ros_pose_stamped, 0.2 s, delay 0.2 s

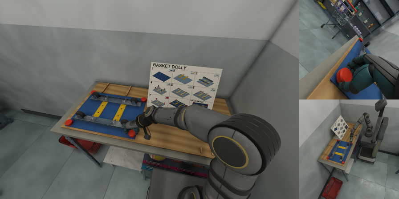R 307 330 924, 2 5 -100, 1 100 5, 30, tips 12 17 104, 20 60 105, 4 59 105. Base. Head 11 45. Camera 19 175 1495, 69 14 -71, 19 -98 0
pose: {position: {x: 0.3073, y: 0.3302, z: 0.9239}, orientation: {x: 0.004, y: 1.000, z: 0.027, w: 0.012}}
gripper: {position: 0.0296}
thumb: {thumb_x: 0.0123, thumb_y: 0.0169, thumb_z: 0.1041}
index: {index_x: 0.0204, index_y: 0.0595, index_z: 0.1052}
middle: {middle_x: 0.0045, middle_y: 0.0587, middle_z: 0.1047}
base: {forward: 0.0000, left: 0.0000, turn_left: 0.000}
head: {pan: 0.194, tilt: 0.786}

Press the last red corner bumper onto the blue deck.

pose: {position: {x: 0.3073, y: 0.3303, z: 0.9172}, orientation: {x: 0.004, y: 1.000, z: 0.027, w: 0.012}}
gripper: {position: 0.0144}
thumb: {thumb_x: 0.0151, thumb_y: 0.0449, thumb_z: 0.0951}
index: {index_x: 0.0181, index_y: 0.0436, index_z: 0.1003}
middle: {middle_x: 0.0046, middle_y: 0.0475, middle_z: 0.1005}
base: {forward: 0.0000, left: 0.0001, turn_left: 0.000}
